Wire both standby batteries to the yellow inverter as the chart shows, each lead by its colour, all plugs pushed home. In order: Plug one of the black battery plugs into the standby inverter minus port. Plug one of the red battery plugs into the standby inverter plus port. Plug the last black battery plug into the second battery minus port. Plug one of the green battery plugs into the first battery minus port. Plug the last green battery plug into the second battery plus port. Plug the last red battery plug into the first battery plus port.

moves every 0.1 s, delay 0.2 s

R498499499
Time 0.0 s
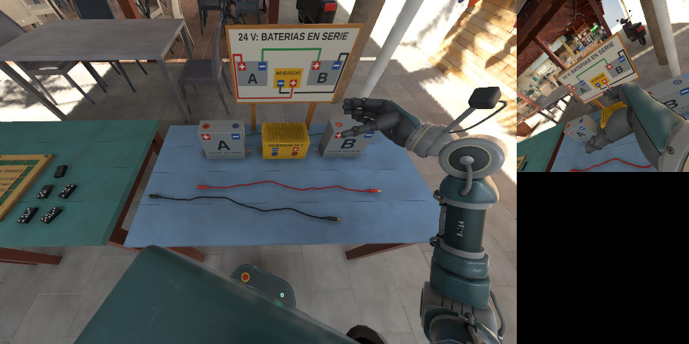C557 R554568337409531529530499595096t515488623i521606624m504606625r487607622l472604602e597611238 E522557

hold
Ri501500500r500489501l500498501
R499500500i502500500m501500500r500458494l502476507
Rm502500500r502436467l506446496
Rm502500500r503448447l507438468
Ri501500500r502475456l504461454
Rl502488462
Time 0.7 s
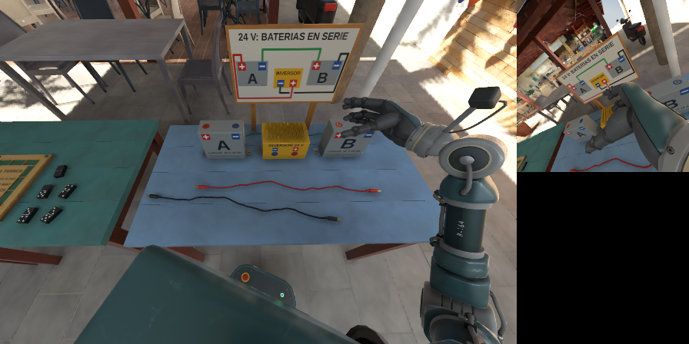C557 R555568337410531529530499595096t515488623i523605624m505606625r488564614l474578609e597611238 E522557

Rl500500484
Rr500501495l501500495
R498497499
R498492499e500492499
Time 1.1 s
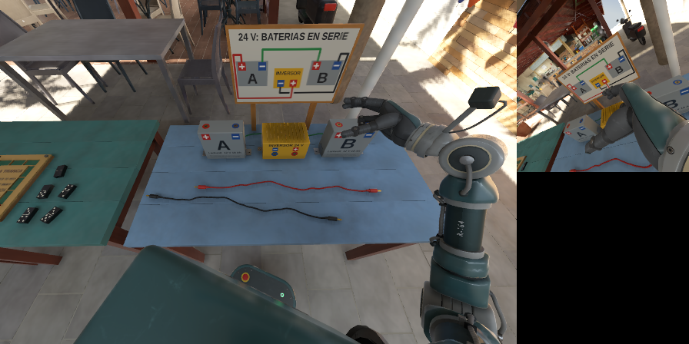C557 R554568337410531529530499595096t515488623i524605624m506606625r490539571l479539562e597611238 E522557

R499485499l500501499e500484499
R499478499e500479500
R498473499e502476502
R498473500e502476502
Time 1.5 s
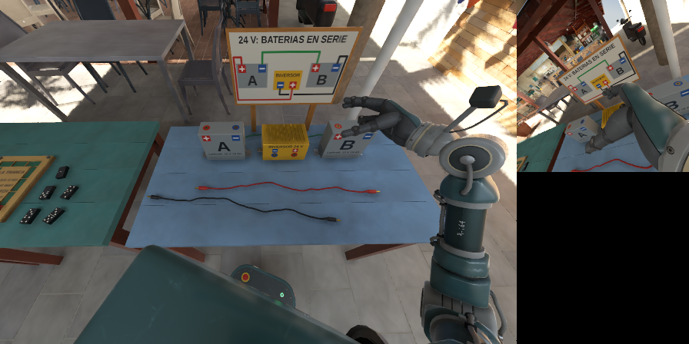C557 R554568337409531529530499595096t515488623i524605624m506606625r490540567l479539560e597610238 E522557

R499477500e501478500
R499480500e500480499
R498480499e499480499
R498478499e500479499
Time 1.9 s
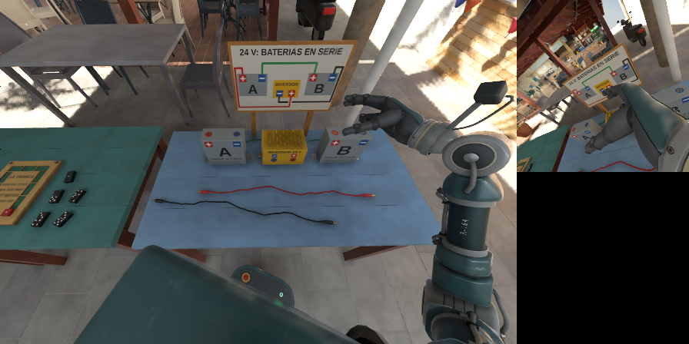C557 R554566337409531529530499595096t515488623i524605624m506606625r490540566l479539560e597610239 E522557

R498477499e500478500
R498478499e500479499
R498482499e499480498
R499487500e498484496
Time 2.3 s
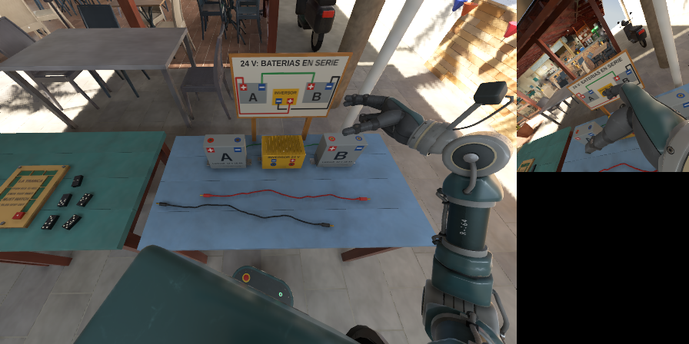C557 R554566337409531529530499595096t515488623i524605624m506606625r490540566l479539560e597610239 E522557

R499494500
hold
hold
hold
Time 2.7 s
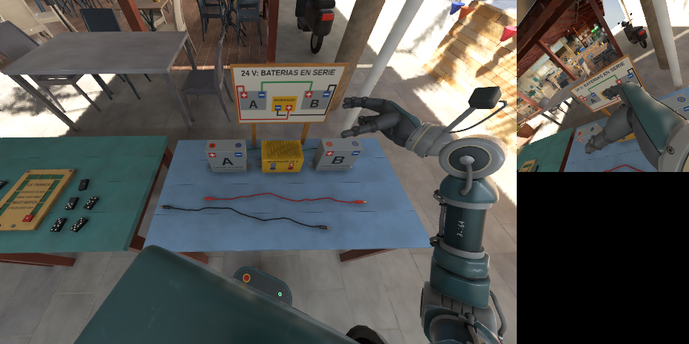C557 R555568337410531529530498595096t515488623i524605624m506606625r490540566l479539560e596611238 E522557

hold
B500501502
R498499499 B499503510
B497507521
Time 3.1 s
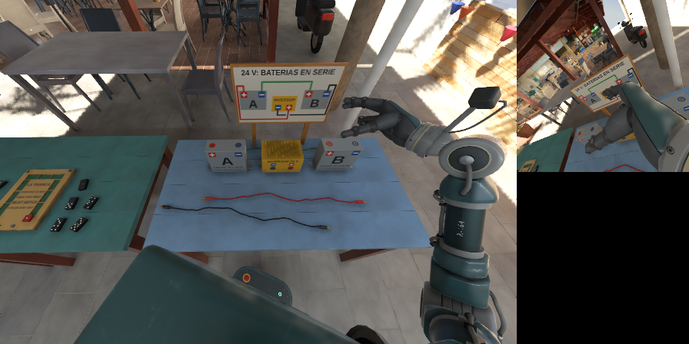C557 R554568337409531529530499595096t515488623i524605624m506606625r490540566l479539560e596611238 E522557

B496510533
B495514543
B493517552
B492519560
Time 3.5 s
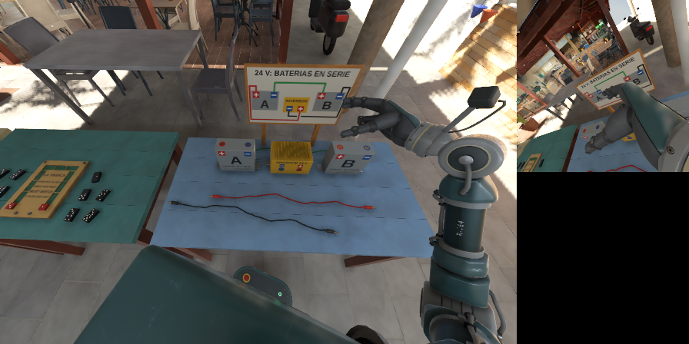C557 R554568337409531529530498595096t515488623i524605624m506606625r490540566l479539560e597611237 E522557

B491521567
B490522573
B489524577
B488525579
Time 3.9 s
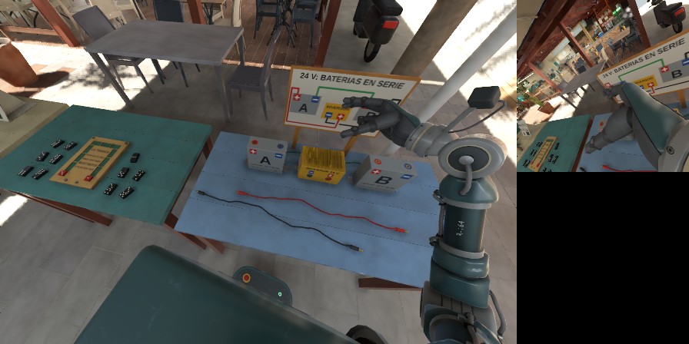C557 R554568337409531529530499595096t515488623i524605624m506606625r490540566l479539560e598611235 E522557

B488525580
B489525580
B489524579
B490523575
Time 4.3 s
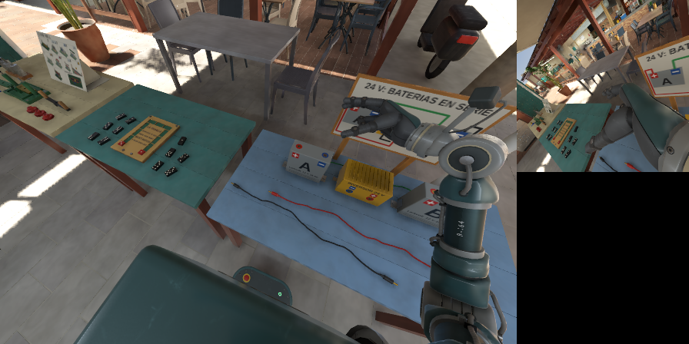C557 R554568337409531529530499595096t515488623i524605624m506606625r490540566l479539560e598611235 E522557

B490521569
B492520562
B493517555
B494514547
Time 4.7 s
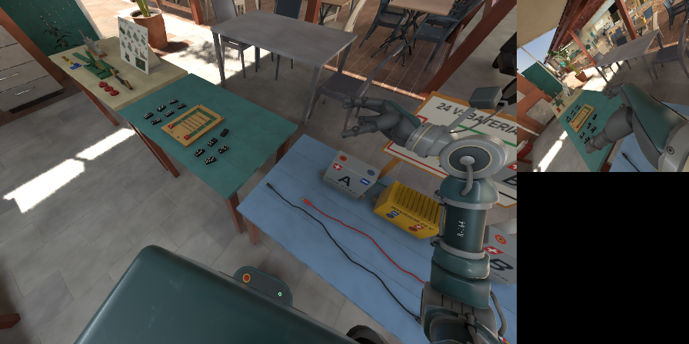C557 R555568337409531529530499595096t515488623i524605624m506606625r490540566l479539560e598611235 E522557

B495511537
B497509526
B498505514
hold
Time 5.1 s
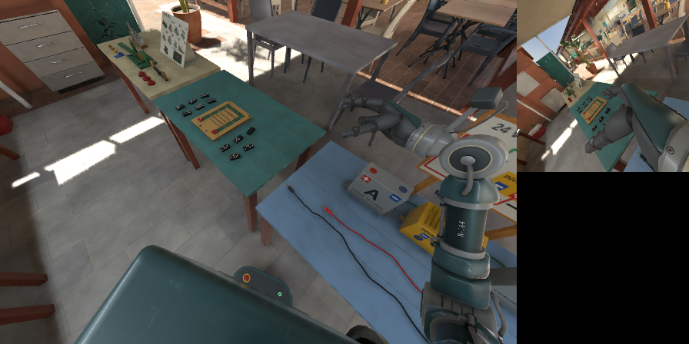C557 R555568337409531529530499595096t515488623i524605624m506606625r490540566l479539560e597611237 E522557

hold
hold
hold
hold
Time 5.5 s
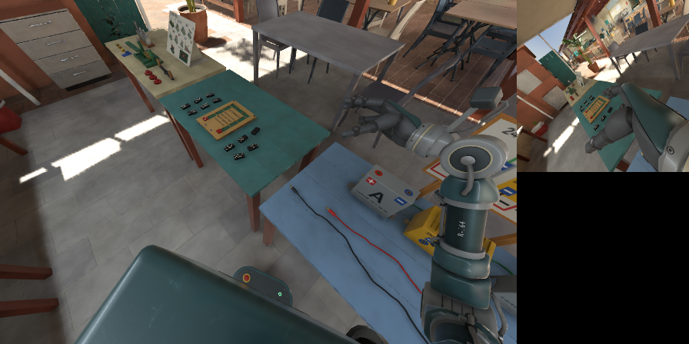C557 R555568337409531529530499595096t515488623i524605624m506606625r490540566l479539560e596611238 E522557

hold
hold
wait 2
R496501500499500500500
R491504502497499499500
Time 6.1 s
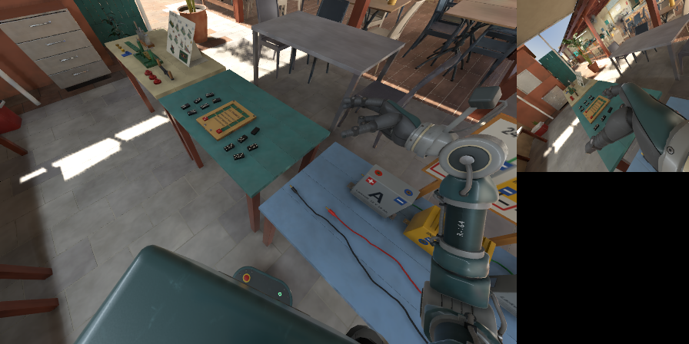C557 R554568337409531529530499595096t515488623i524605624m506606625r490540566l479539560e596611238 E522557

R485507505495498499500
R480511507493497499500
R474515508491497498500e501494514
R470519509489497496500e502491516
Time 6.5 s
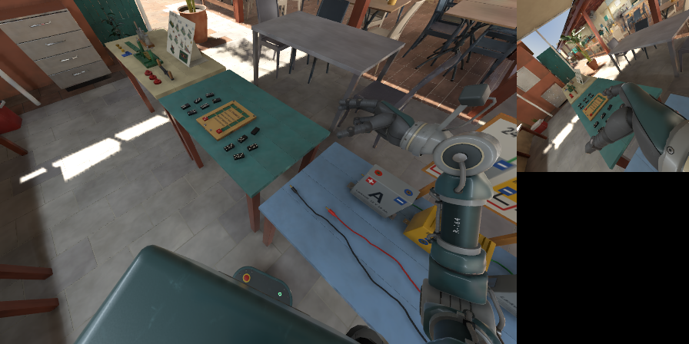C557 R552570338409533527529502596096t515488623i524605624m506606625r490540566l479539560e596610240 E522557

R467522509487497495500e501490520
R465525508485497494500e500489523
R463529507484498492500e500487524
R464533505484499489500e500484525
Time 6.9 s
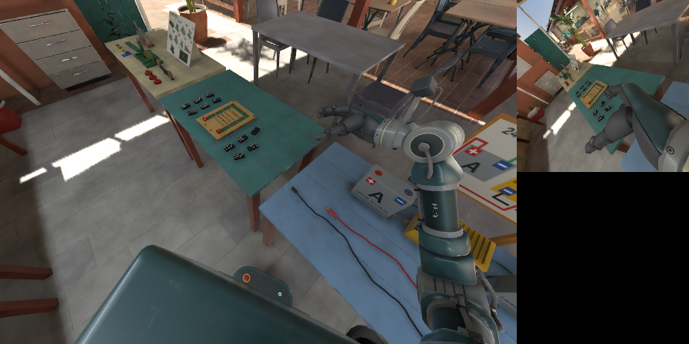C557 R540578342410540516525516595096t515488623i524605624m506606625r490540566l479539560e596607247 E522557

R467536503484500487500e500482526
R471538502484502485500e499480527
R477539501485504483500e498478527
R484540500487505480500e498476526
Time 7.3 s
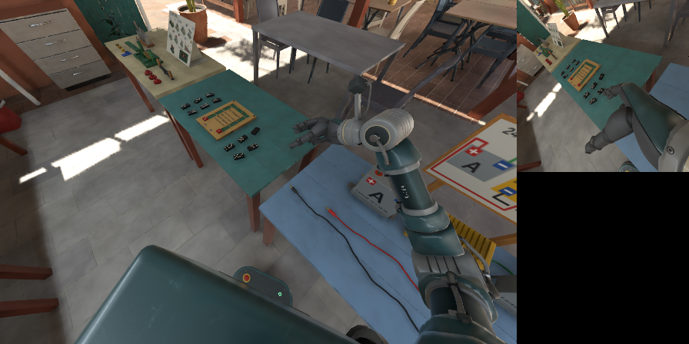C557 R526593344416555503527535590096t515488623i524605624m506606625r490540566l479539560e596601258 E522557

R492539499489507479500e498475525
R501537499491509478500e498474523
R508534499494509477500e497474522
R514529500496510477500e497474520
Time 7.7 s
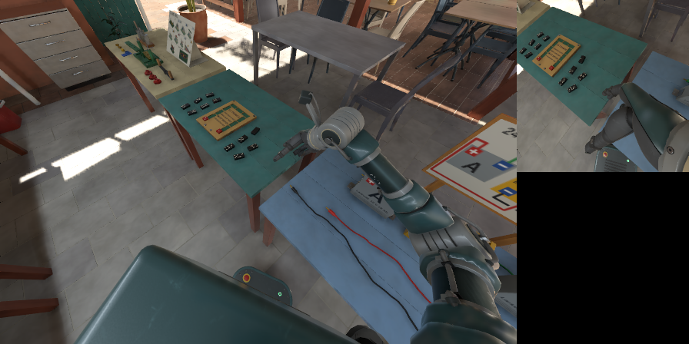C557 R520611344434575496544543579096t515488623i524605624m506606625r490540566l479539560e595591269 E522557

R519525501499510477500e496474518
R523520503501510478500e497475515
R525515503502509480500e497477513
R525510503503508482500e497480511
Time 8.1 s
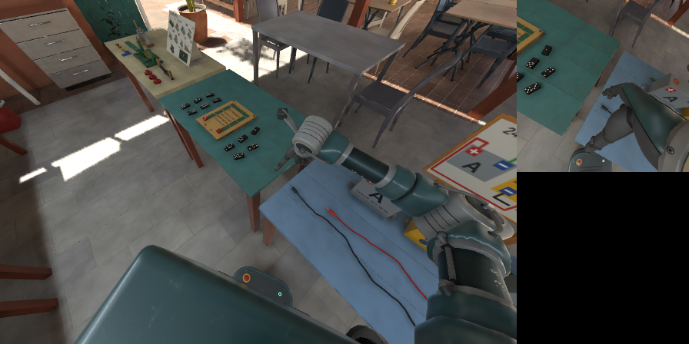C557 R527625344462592499567529568096t515488623i524605624m506606625r490540566l479539560e594580277 E522557

R523505503504507485500e497483509
R520503503504506487500e497486507
R516501503503505489500e499487505
R511500502502503493500e498492504
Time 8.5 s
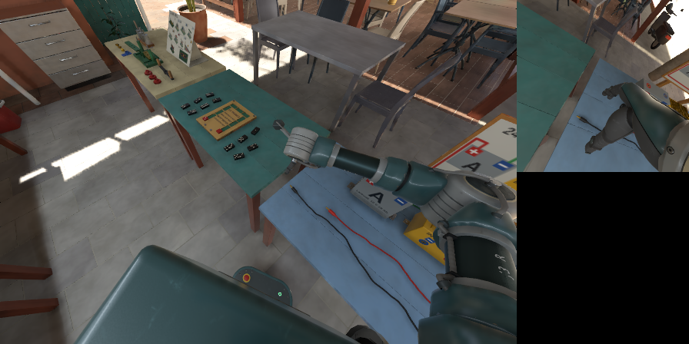C557 R539630346487599506580507560096t515488623i524605624m506606625r490540566l479539560e593571282 E522557

R506500501501501496500e499496502
R502499500501500498500
R499499499
hold
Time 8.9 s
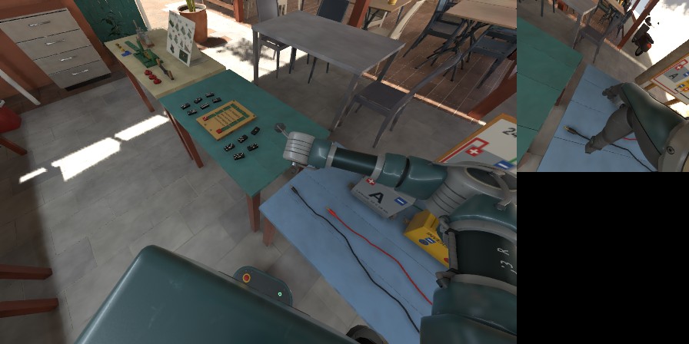C557 R545630347499600510583496556096t515488623i524605624m506606625r490540566l479539560e593568283 E522557

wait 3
R498500499
hold
R498499499
R498499499
hold
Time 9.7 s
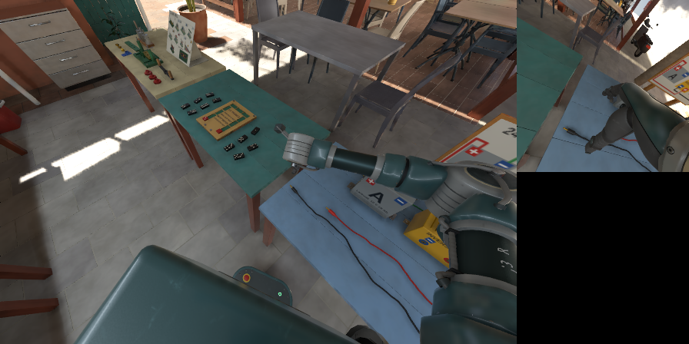C557 R545630347499599510583495556096t515488623i524605624m506606625r490540566l479539560e592568283 E522557

hold
R499509499t500505501i500491501m500494500
R499521499t500511501i500486501m500489500
R499535499t500511501i500486500m500488500
R498545499t500513500i500489500m500488500
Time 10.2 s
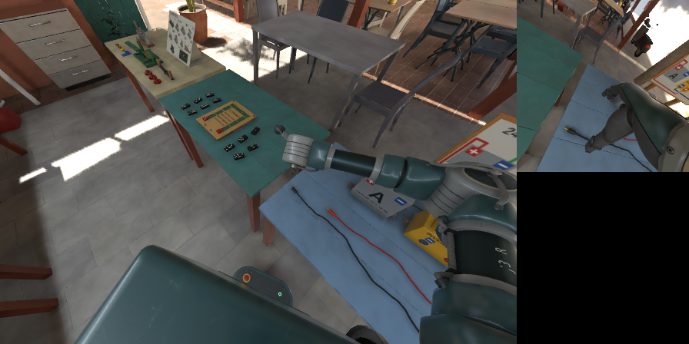C557 R545633347499599510583495556096t515491624i524600625m506603625r490540566l479539560e592568284 E522557

R499551499500501500500t500512500i500488500m500488500
R499552499t500513500i500487500m500488500
R499551499t500513500i500490500m500488500
R499549499t500510500m500490500
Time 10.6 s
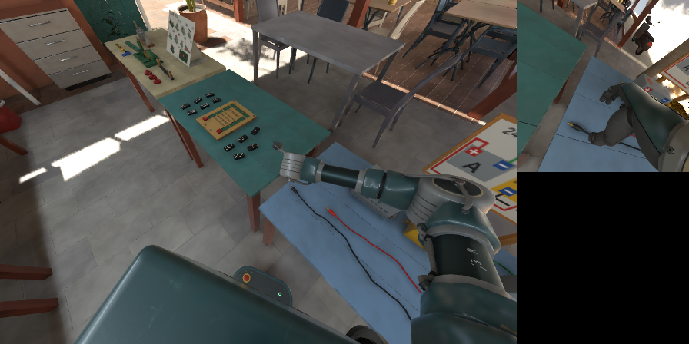C557 R545652347499600510583495555064t515506624i524583625m506587625r490540566l479539560e589577283 E522557

R499542499t500503500m500495500
R499533499t500502500i500499500m500497500e487510504
R499523499t500502500i500497500m500498500r500500499e490503505
R499515500t501512498i500493499m500494498r500500497l500500498
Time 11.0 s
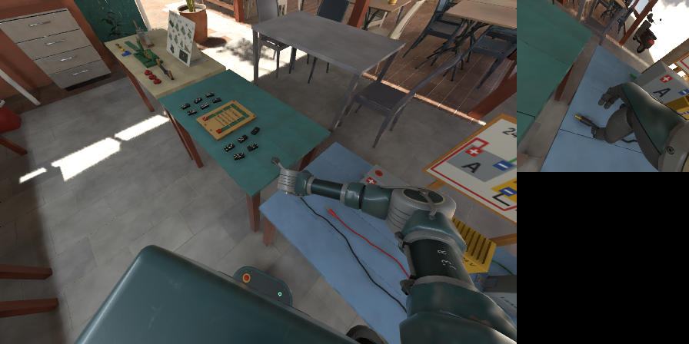C557 R545672347499600510583495555045t515516624i524576625m506577625r490540566l479539560e583587282 E522557

R499507499t500502500i500499500m500498500r501500500l501500500
Rt500499500i500502500m500501500r500500501
Rt499495501l500500501
hold
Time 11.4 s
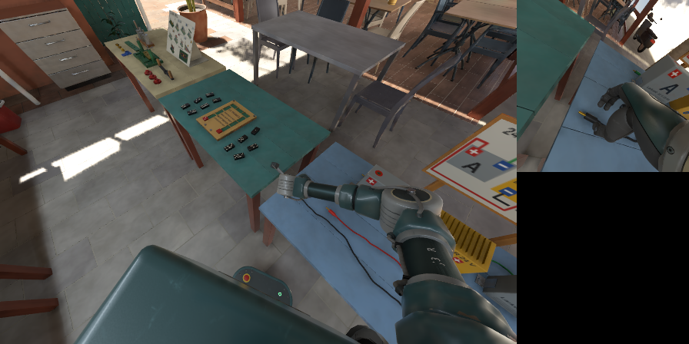C557 R545678347499599510583495555035t516522624i524572625m506573625r490540565l479539559e580589284 E522557

Ri500501500
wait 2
R499501499t500506500i500495500m500496500
R499503499
R499505499m500496500
R500505499t500504499
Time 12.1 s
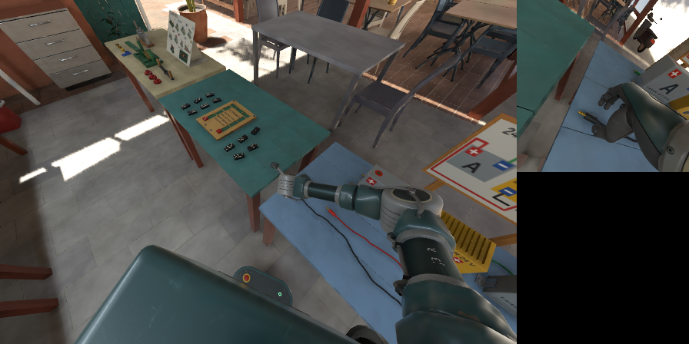C557 R545678347499599510583495555037t515521625i524573625m506573625r490540566l478539560e580589284 E522557

R500505499500501499500t501513497i499494499m500494499r500501498l501500498
R500505499t500502500i500499500m500499500r500500499l501500500
R499505499t501508498i500495499m500496499r500500498l500500499
R499505499t499493502i501502501m500502501r500500501l500500501
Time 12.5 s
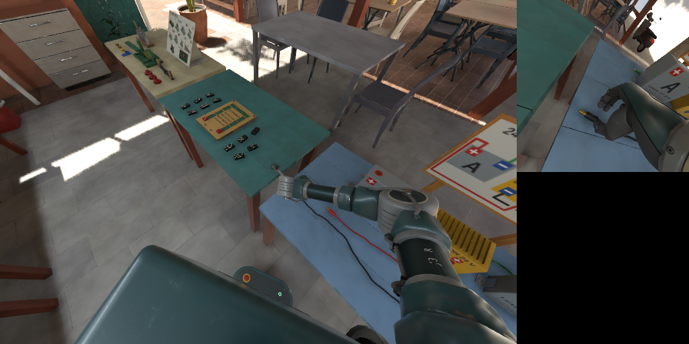C557 R545680347500600510584495554022t515530623i523568625m506568625r490540565l479539559e579590283 E522557

R499505499
R499505499
R499505499t500497500
R499505500
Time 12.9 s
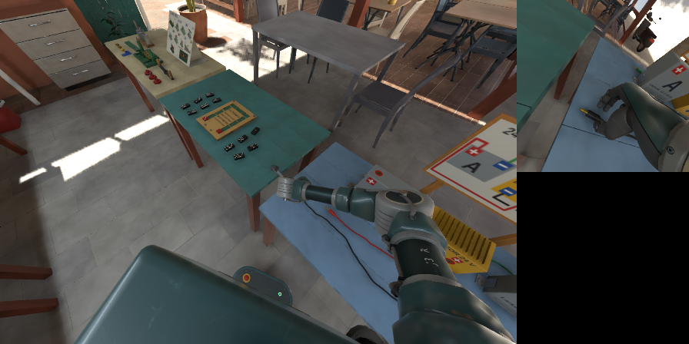C557 R546683347500600510584495554027t515526625i524568626m506569625r490540566l479539559e578592283 E522557

R499505500
R499505499
R499505499
R499499499
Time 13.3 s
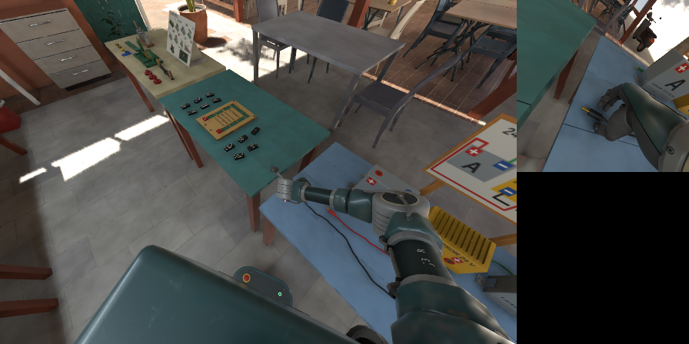C557 R546685347500600510584495554029t515525624i524569626m506570625r490540566l479539559e577593283 E522557

hold
hold
hold
hold
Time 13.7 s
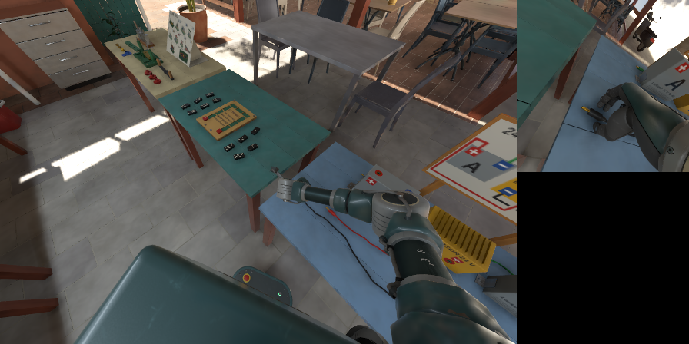C557 R546685347500600510584495554029t515525624i524569626m506570625r490540566l479539559e577593283 E522557

hold
Rt500503500i500496500m500497500
R498499499t500505500i500494500m500495500
R498500499i500494500m500495500
R498501499t500504500i500493500m500495500
Rt500504500i500493500m500495500
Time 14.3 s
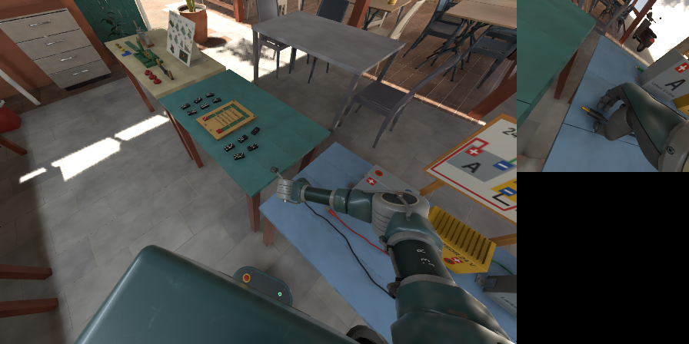C557 R545685346500600510584495554024t515527624i524566626m506567626r490540566l479539559e577593283 E522557

Ri500493499m500495499
R499501500t500504500i500493499m500494499
Rt500499500i499499499m500495500
hold
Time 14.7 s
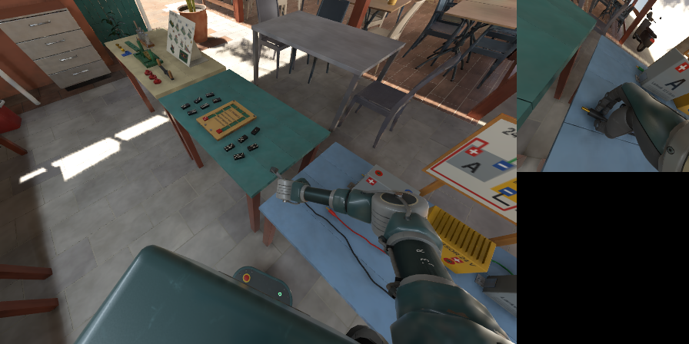C557 R545685347500599510584495554014t515530624i524558626m506561625r490540566l479539559e577593283 E522557

Rm500496501
Rm500497500
Rt501508498i499496499m500497498r500500499
Rt502517495i499493498m500495496r500500497l500500497
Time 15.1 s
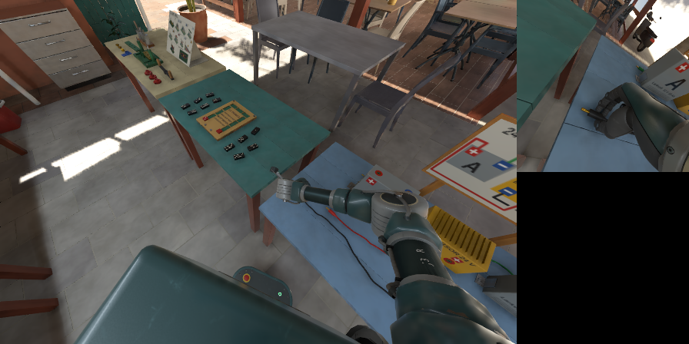C557 R545685347500600510584495554012t514530624i524558625m506556626r490540566l479539559e577593283 E522557

Rt502522493i499491497m500493495l501500497
R499500499i499491497m499492496r500500497
Ri498490496r500500497l501501498
Rl501500498
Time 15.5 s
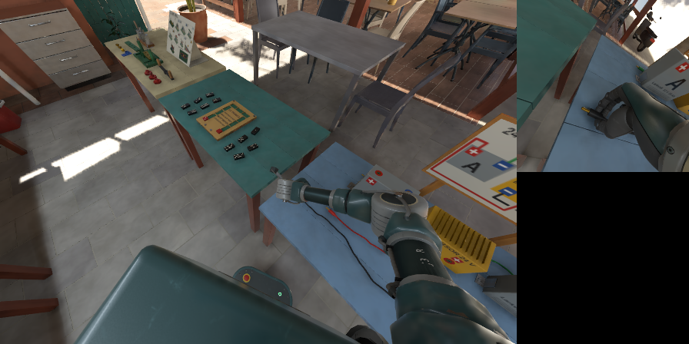C557 R545685347500600510584495554009t515532624i524557625m506556625r490540564l479539557e577593283 E522557

Rm500491496r500500497l500500498
Rr500500497l500500498
R499498499
R501488497500501500500r500501497l500501498
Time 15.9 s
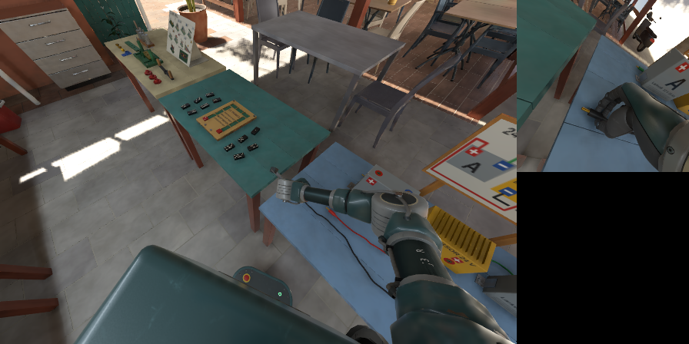C557 R545685346500599510584495554009t515532624i524557625m506555625r490540560l479540555e577593283 E522557

R504476494500503500500
R514465484500510500500
R525461474500517501500r500501499l500501499
R534465467500523501500
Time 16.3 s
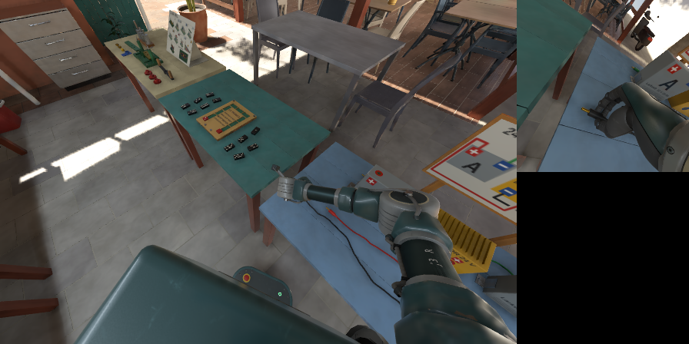C557 R547679344500599510586495551009t515532624i524557625m506555625r490541557l479541552e580591283 E522557

R539473462499527501500
R541480461499530501500r499501499
R542486461499530501500e526488479
R544491460500530500500e525488477
